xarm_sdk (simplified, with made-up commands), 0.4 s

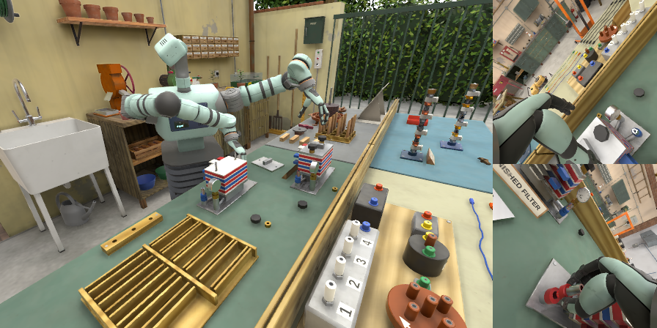R 358 165 75, 8 -19 -98, 94 35 1, 16, tips 13 26 104, 20 55 105, 5 53 105. L 497 433 292, -14 -6 -99, -84 -52 15, 81, tips 13 10 103, 18 -89 104, 3 -90 105. Base. Camera 1250 -106 537, -85 30 -44, 34 94 -3
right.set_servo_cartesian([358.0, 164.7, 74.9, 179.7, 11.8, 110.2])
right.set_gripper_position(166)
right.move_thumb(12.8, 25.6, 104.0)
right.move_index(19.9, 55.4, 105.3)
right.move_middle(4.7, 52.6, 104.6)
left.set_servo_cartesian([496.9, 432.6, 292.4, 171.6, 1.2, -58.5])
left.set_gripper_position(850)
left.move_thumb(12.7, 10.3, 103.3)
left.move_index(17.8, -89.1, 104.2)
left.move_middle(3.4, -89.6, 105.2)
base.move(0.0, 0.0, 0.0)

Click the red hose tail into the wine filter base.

right.set_servo_cartesian([358.1, 163.0, 66.9, 179.3, 10.1, 110.2])
right.set_gripper_position(9)
right.move_thumb(14.7, 36.9, 100.6)
right.move_index(18.6, 46.8, 102.7)
right.move_middle(4.9, 50.5, 103.8)
left.set_servo_cartesian([496.7, 432.7, 292.4, 171.6, 1.3, -58.5])
base.move(-0.1, 0.1, 0.0)
